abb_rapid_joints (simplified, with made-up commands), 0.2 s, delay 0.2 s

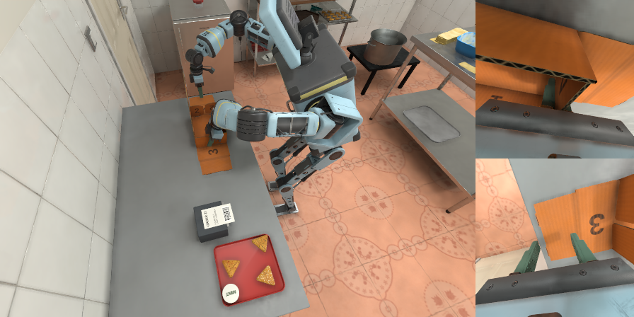R joints 134 43 -121 87 109 -71 30, 560 -283 47, -1 9 -100, -12 99 9, 60. L joints 137 17 -126 106 78 -58 99, 529 85 18, 38 4 -93, -11 99 0, 3. Torso joints 415. Base. Camera 476 850 911, -7 -59 -81, -99 12 -1
T_ROB_R: MoveAbsJ [134.0,43.3,-120.5,87.1,109.4,-71.1,29.7], v10, fine, tool0;
T_ROB_R: g_MoveTo 60.2;
T_ROB_L: MoveAbsJ [137.3,17.1,-126.1,106.3,77.9,-58.1,98.8], v10, fine, tool0;
T_ROB_L: g_MoveTo 3.0;
Set_torso [415.0];
Set_base [0.0,0.0,0.0];

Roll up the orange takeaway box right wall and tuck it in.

T_ROB_R: MoveAbsJ [132.6,43.0,-120.5,86.6,108.8,-70.1,29.5], v30, fine, tool0;
T_ROB_L: MoveAbsJ [136.2,16.6,-126.7,105.7,76.8,-57.4,99.2], v40, fine, tool0;
T_ROB_L: g_MoveTo 0.2;
